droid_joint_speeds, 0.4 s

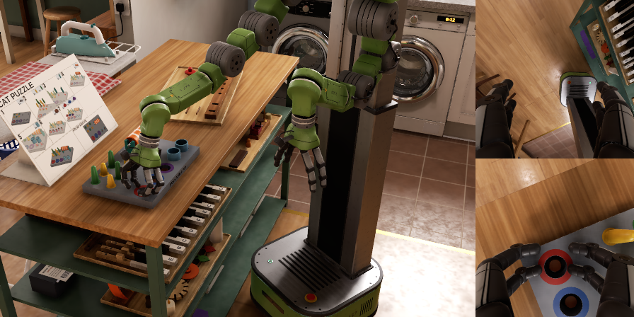R joints -14 49 10 26 158 76 -111, 738 -40 35, 33 7 -94, 22 -97 0, 38, tips 18 -27 131, 18 27 131, -18 27 131, -18 -27 130. L joints 18 -33 93 58 75 -165 147, 424 310 175, 0 0 -100, 0 -100 0, 126, tips 18 74 147, 18 -74 147, -18 -74 147, -18 74 147. Torso joints 782. Base. Camera 1307 1260 1016, -49 -69 -53, -82 58 1

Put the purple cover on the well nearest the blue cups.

[0.00, -0.15, 0.23, 0.11, -0.09, 0.25, -0.09, 0.70, 0.000, 0.000, 0.000, 0.000, 0.000, 0.000, 0.000, 0.000, 0.000, 0.000, 0.000, 0.000, 0.00, 0.00, 0.00, 0.00, 0.00, 0.00, 0.00, 0.00, 0.000, 0.000, 0.000, 0.000, 0.000, 0.000, 0.000, 0.000, 0.000, 0.000, 0.000, 0.000, 0.000, 0.000, 0.000, 0.000]
